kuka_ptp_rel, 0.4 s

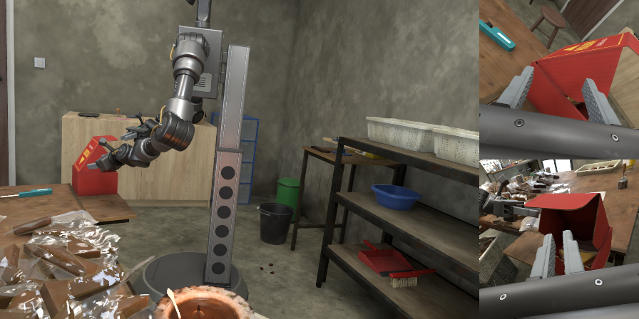R joints 1 41 -48 113 -12 4 25, 375 -76 228, 44 88 -18, 90 -44 0, 12. L joints -2 46 -55 107 15 -4 53, 418 180 162, 74 -60 -31, -47 -79 39, 66. Torso joints 808. Base. Camera -56 1688 522, -7 -98 -19, -99 5 10

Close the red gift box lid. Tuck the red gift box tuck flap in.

R: PTP_REL {A1 0.52, A2 -2.16, A3 -0.68, A4 2.93, A5 -0.19, A6 -4.97, A7 -0.13}
R: GRIP(9.2)
L: PTP_REL {A1 7.10, A2 0.21, A3 0.71, A4 -10.18, A5 -11.11, A6 12.10, A7 19.17}
L: GRIP(69.0)
